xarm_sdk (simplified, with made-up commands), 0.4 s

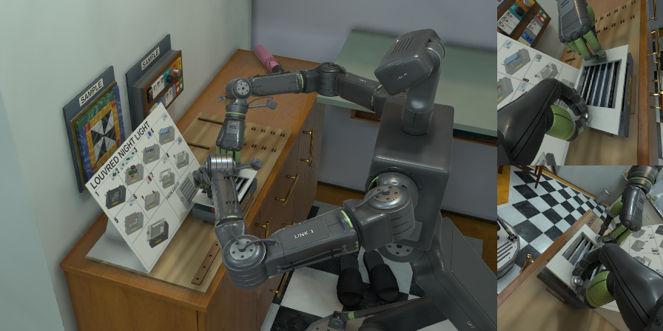R 495 -141 93, -1 3 -100, -10 99 3, 10, tips 6 35 122, 24 60 124, 5 61 123, -10 40 62, -21 40 56. L 504 24 100, 3 -4 -100, -56 83 -5, 6, tips 13 -38 122, 23 -58 124, 5 -60 124, -11 -43 56, -22 -42 51. Base. Camera 60 1225 1181, 22 -76 -61, -96 -29 2
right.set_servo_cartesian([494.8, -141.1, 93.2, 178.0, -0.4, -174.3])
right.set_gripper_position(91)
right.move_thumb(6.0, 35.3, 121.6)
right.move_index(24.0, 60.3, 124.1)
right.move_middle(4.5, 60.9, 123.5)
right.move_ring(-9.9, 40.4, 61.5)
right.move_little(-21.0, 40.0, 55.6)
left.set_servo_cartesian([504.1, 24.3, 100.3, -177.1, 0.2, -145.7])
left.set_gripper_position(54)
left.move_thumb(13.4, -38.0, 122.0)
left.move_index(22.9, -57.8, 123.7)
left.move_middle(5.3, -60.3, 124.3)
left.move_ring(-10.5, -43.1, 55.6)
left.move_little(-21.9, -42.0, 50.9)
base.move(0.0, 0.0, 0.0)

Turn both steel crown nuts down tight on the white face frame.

right.set_servo_cartesian([494.7, -140.3, 93.4, 177.6, -0.1, -215.8])
right.set_gripper_position(0)
right.move_thumb(16.0, 45.5, 119.1)
right.move_index(22.4, 56.9, 122.7)
right.move_middle(6.1, 56.6, 122.3)
right.move_ring(-9.9, 40.9, 58.3)
right.move_little(-20.9, 40.2, 53.0)
left.set_servo_cartesian([503.8, 23.8, 95.4, -177.3, 0.1, -145.8])
left.set_gripper_position(2)
left.move_thumb(17.4, -54.5, 115.5)
left.move_index(21.9, -50.8, 121.7)
left.move_middle(5.3, -52.8, 120.8)
left.move_ring(-10.8, -43.5, 55.4)
left.move_little(-21.5, -42.0, 50.8)
base.move(0.1, 0.1, 0.0)
